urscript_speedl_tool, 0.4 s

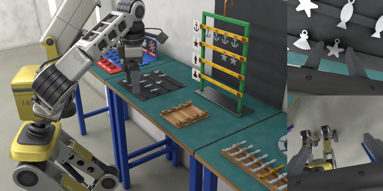R -45 410 889, 0 100 0, 4 0 -100, 110. L -102 726 1541, 0 100 0, 55 0 -84, 45. Base. Camera 1530, -2 46 89, 100 5 0

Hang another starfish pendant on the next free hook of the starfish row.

speedl(in_tool([0.000, 0.000, 0.000, 0.00, 0.00, 0.00]), a=5) # right
rq_move(0) # right
speedl(in_tool([0.000, 0.000, 0.000, -0.01, -0.02, 0.00]), a=5) # left
rq_move(191) # left
set_base([0.000, 0.000, 0.000])
